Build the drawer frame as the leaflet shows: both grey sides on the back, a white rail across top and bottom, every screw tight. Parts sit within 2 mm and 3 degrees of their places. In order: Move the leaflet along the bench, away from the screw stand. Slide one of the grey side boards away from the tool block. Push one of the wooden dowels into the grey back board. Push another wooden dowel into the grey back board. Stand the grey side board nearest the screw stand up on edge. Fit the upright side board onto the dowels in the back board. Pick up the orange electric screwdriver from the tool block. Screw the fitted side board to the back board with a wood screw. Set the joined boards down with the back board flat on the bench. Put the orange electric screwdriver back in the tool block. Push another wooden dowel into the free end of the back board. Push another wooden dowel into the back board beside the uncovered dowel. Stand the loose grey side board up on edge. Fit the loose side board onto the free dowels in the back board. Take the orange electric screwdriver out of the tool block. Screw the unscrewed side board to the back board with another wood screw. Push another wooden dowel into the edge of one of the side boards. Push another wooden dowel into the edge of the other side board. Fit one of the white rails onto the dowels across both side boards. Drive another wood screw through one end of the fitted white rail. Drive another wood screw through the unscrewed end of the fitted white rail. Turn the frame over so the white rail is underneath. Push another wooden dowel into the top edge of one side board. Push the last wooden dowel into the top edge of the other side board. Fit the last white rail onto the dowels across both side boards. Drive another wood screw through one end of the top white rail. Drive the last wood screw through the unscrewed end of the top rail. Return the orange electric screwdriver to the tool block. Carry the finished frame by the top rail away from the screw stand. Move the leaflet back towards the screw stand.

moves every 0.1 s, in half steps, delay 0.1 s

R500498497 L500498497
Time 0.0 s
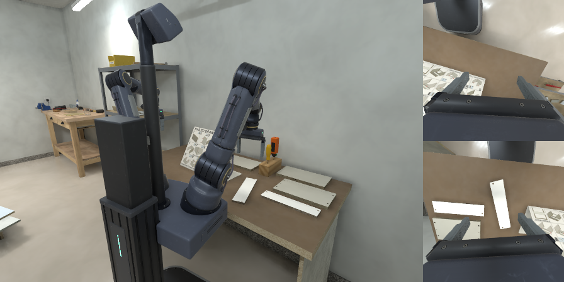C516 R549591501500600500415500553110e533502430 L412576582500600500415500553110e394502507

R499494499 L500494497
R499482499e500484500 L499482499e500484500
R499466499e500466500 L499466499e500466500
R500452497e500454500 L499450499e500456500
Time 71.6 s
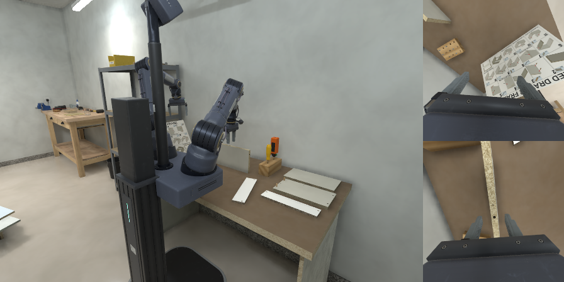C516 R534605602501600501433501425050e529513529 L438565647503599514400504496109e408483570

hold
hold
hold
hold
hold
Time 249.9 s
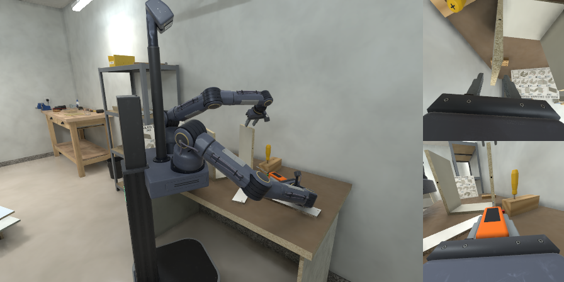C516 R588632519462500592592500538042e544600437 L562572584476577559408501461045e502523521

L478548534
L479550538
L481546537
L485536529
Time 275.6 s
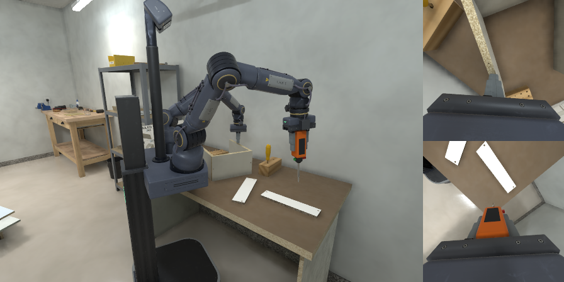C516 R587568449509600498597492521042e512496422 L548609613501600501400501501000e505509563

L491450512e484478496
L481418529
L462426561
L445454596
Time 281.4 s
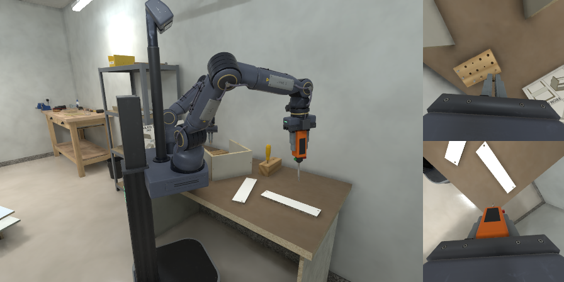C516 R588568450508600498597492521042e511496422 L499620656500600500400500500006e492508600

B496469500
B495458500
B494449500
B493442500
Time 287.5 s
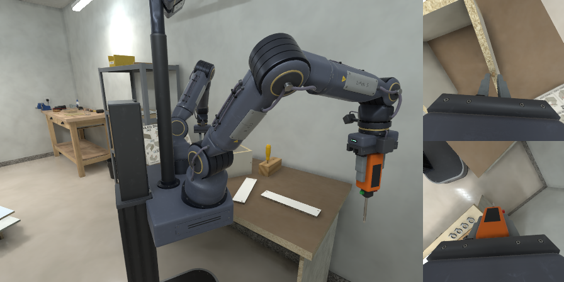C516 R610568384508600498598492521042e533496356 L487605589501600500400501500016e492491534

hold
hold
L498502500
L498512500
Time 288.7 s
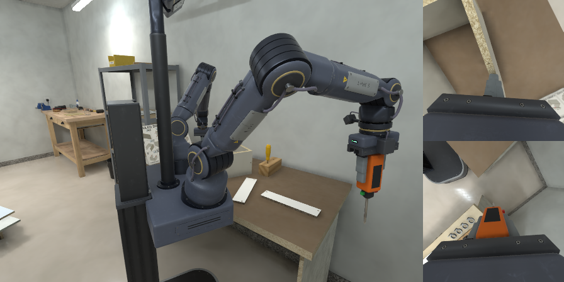C516 R610569383508600498598492521042e534496356 L487609589501600501400501500000e494494537

hold
L498512498
L498486498498502502540
L511460488500508500540
L525440471502518500540
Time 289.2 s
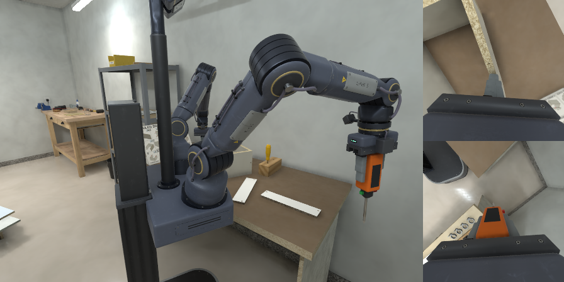C516 R610568384508600498598492521042e534496356 L487609589501600500400501501000e494493536

L552458444500534500540
L575488423500550500540
L592502412500558500540e513482443
L590504411500558500540
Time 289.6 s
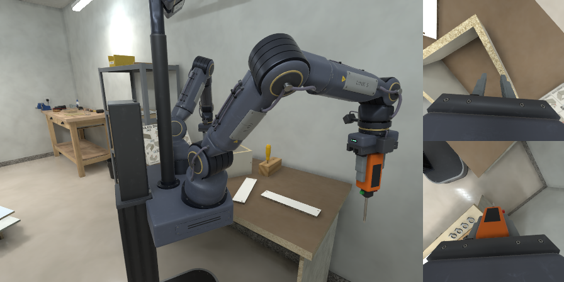C516 R610568384508600498598492521042e533496356 L498601578501600500403501525038e492486524

L590506410500560500532
L590508410500560500500
L590510411500558500500
L590512410500558500500
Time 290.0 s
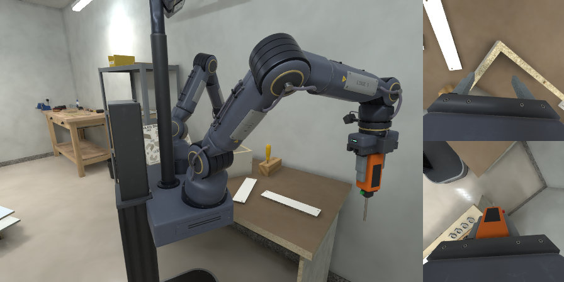C516 R610568384508600498598492521042e533496356 L517602560500600501422500563084e495484514

L588514411498558500500e533510462
L590516411498560498500e537516461
L587520413500558498500e540520466
L587522413500556500500e542524468
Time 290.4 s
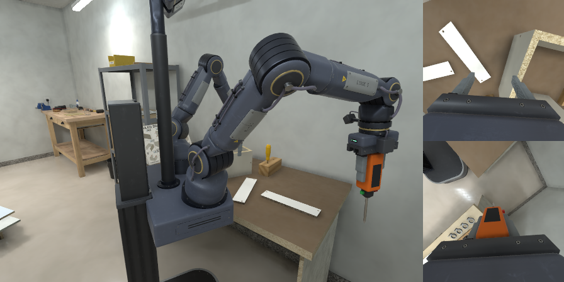C516 R610568384508600498598492521042e533496356 L537605541500600500456500590084e502486505

L589526413500558500500e546530469
L584530416498558498500e547536472
L585536415498560498500
L582540418500558500500
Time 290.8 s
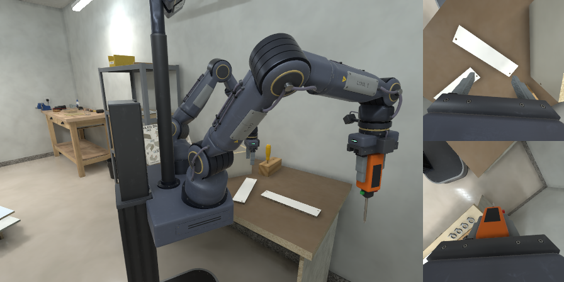C516 R610568384508600498598492521042e533496356 L556611522500600501498499600084e511492498

L582550420500558500500
L579558421498558498500
L573566428498556498500
L563566436500552498500
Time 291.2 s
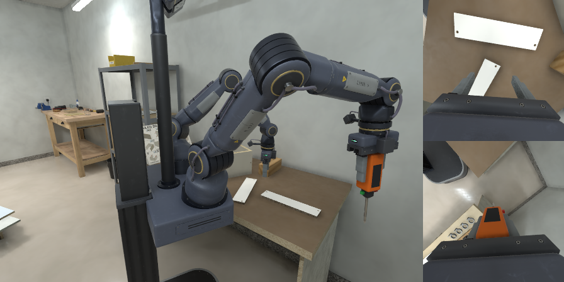C516 R610568384508600498598492521042e533496356 L574621505500600500539500592084e523504493

L545552455500540498500
L531538470500528498500
L515518489500514500500
hold
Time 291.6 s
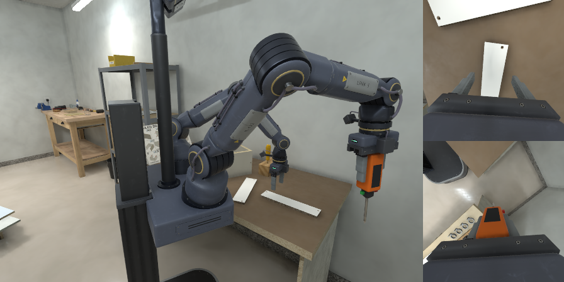C516 R610568384508600498598492521042e533496356 L585633494501600501565499576084e531516490

L498498502
hold
hold
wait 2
L497496503
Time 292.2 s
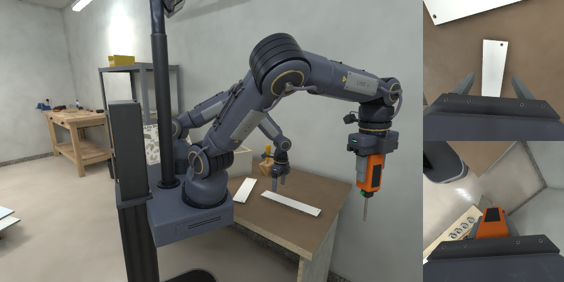C516 R610568384508600498598492521042e533496356 L586634494500600500567500574084e532517490

hold
hold
hold
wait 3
L513510487
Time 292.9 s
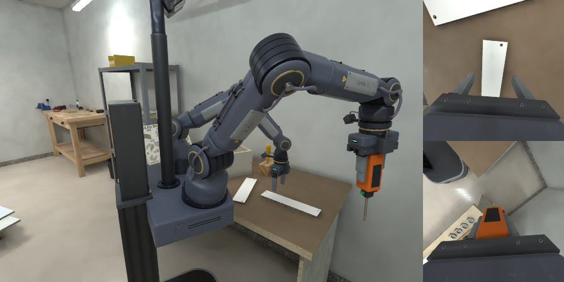C516 R610568384508600498598492521042e533496356 L586633494500600500567500574084e532517490

L529522472
L540532458
L545538455
L535544465e522564476
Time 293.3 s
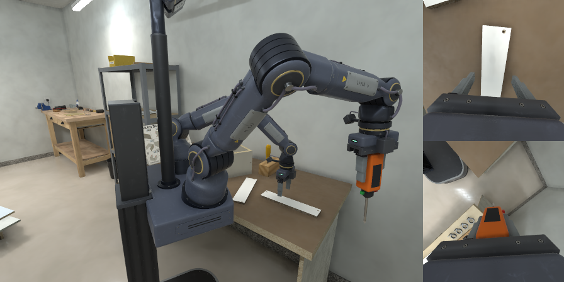C516 R610568384508600498598492521042e533496356 L593638488500600500567500574084e535524487

L519546480e517556481
L508544492498500498500
L502538498
L498522500
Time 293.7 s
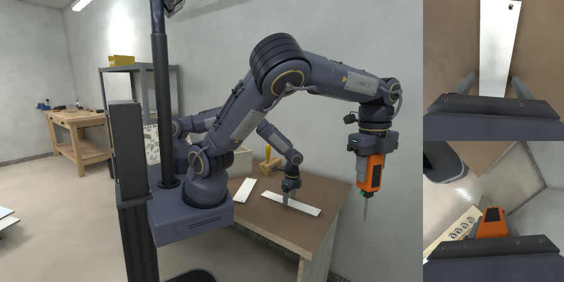C516 R610568384508600498598492521042e533496356 L597648484500600500567500574084e539535483

hold
L498498502
L498498502500500500460
L498498502500500500460
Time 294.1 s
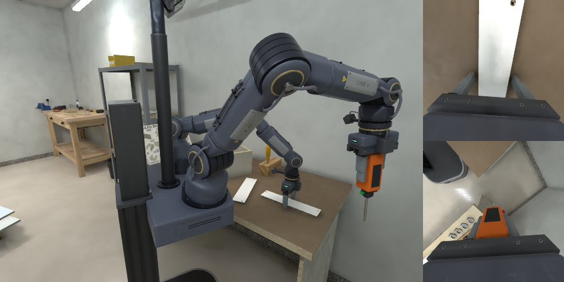C516 R610568384508600498598492521042e533496356 L597650483501600500567500574084e539537483

L498498502500500500460
L498498502500500500460
L498498502500500500460
L498498500500500500490
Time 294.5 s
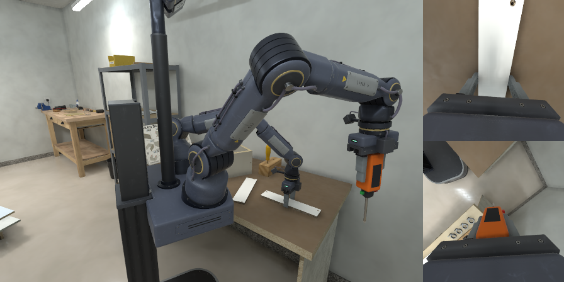C516 R610568384508600498598492521042e533496356 L597650483500600500567500574065e539538484

L498498500500500500490
L498498502500500500490
L498498502
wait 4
L498472502
L496442501500498500500
L494420507500486500500
L489412514500470500500
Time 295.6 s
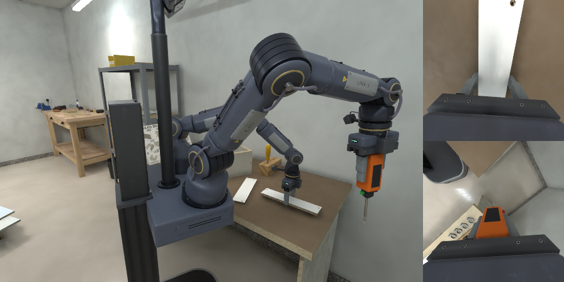C516 R610568384508600498598492521042e533496356 L597645484500600500566500575065e538533484

L485414523500452500500
L481416531500436500500
L478418534500428500500
L478418536500428500500e469448491
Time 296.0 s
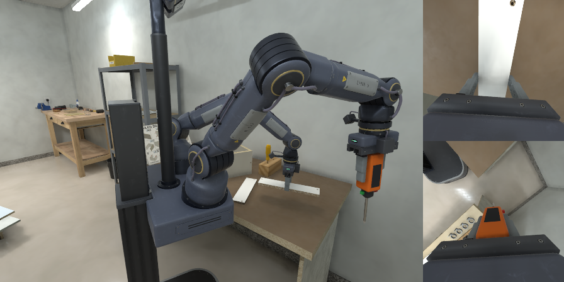C516 R610568384508600498598492521042e533496356 L594627488501600500538500592065e532519483

L478422536500428500500e470454489
L477424540498428500500e471458493
L471428549498426500500
L467436556500426500500
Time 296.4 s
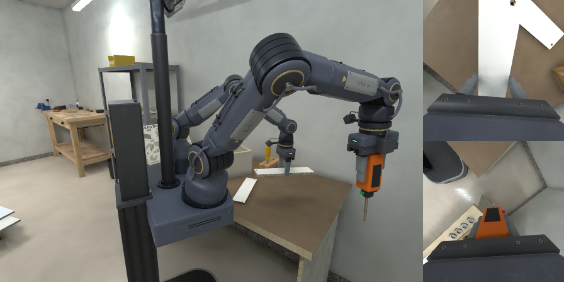C516 R610568384508600498598492521042e533496356 L590611495501600500486500599065e525508482

L466440560500426500500
L466442560500428502500
L464444562500426500500
L461450563500426500500
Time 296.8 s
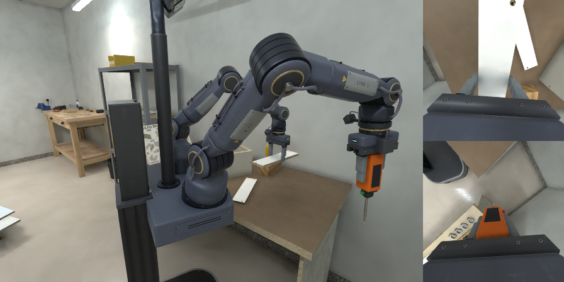C516 R610568384508600498598492521042e533496356 L583598507501600500437501577065e519500483

L460456569500428500500
L459464573500428500500e490490506
L459468575500426500500
L457470572500426500500
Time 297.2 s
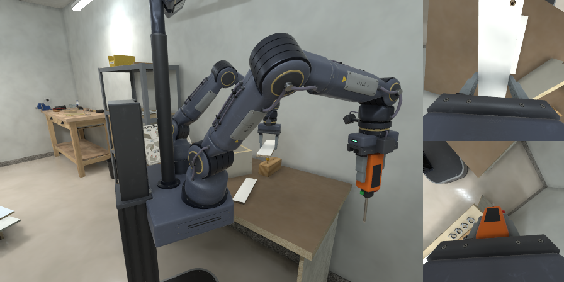C516 R610568384508600498598492521042e533496356 L575589521501600500406501534065e515496485

L456474576500426500500
L454480578500426500500
L456488576500428500500
L456494576500428500500e516512520
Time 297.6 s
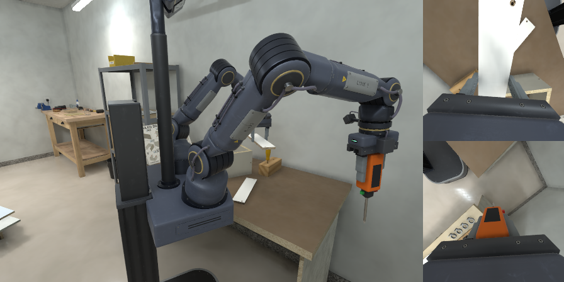C516 R610568384508600498598492521042e533496356 L567584537501600500402501480065e513494488

L456498578498428500500e519516523
L456500576500430500500
L456508576500430500500
L456518576500428500500
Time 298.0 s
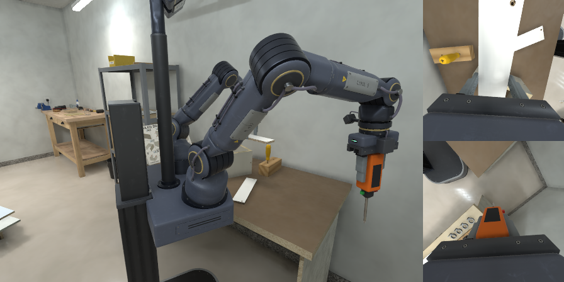C516 R610568384508600498598492521042e533496356 L558583553501600500426500433065e516497493

L456524576500426500500
L457526574500428500500
L460532569500428500500
L463540563500428500500e532546542
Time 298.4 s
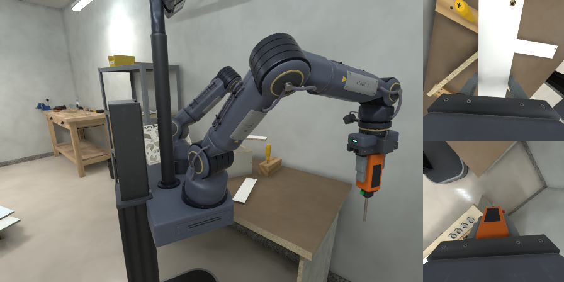C516 R610568384508600498598492521042e533496356 L549588569501600499472500404065e521502501

L466548560500430500500
L469550555500436500500
L477540540500450500500
L484526525502466500500
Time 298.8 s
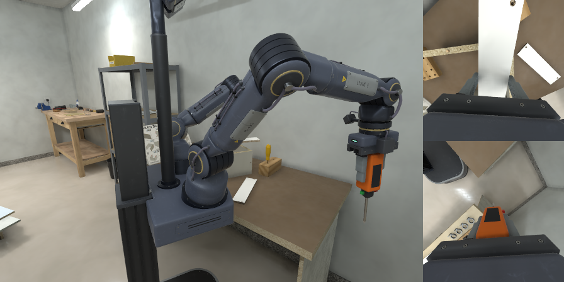C516 R610568384508600498598492521042e533496356 L542598582500600499522499403065e527511511

L489510514502482500500
hold
L498498500
hold
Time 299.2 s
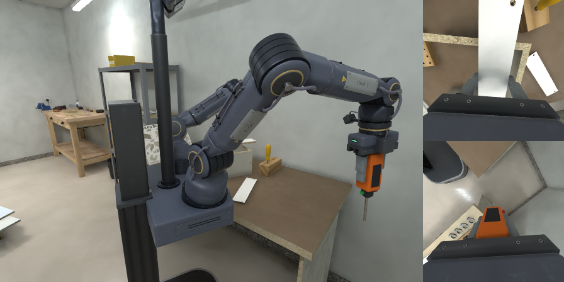C516 R610568384508600498598492521042e533496356 L540602585500600500538500407065e528514513

hold
hold
hold
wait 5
L479500510
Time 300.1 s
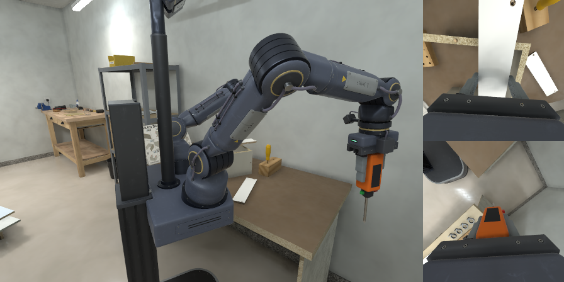C516 R610568384508600498598492521042e533496356 L540602585500600500538500407065e528514513

L460502522
L446502529
L446504531
L444502530e491502531
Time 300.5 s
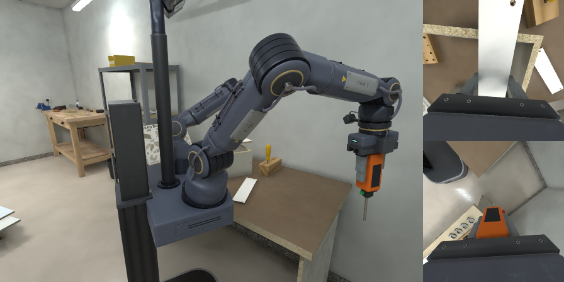C516 R610568384508600498598492521042e533496356 L532603589500600500538500407065e526513517

L446504531e491504531
L448506529e491504533
L454510524
L470516514
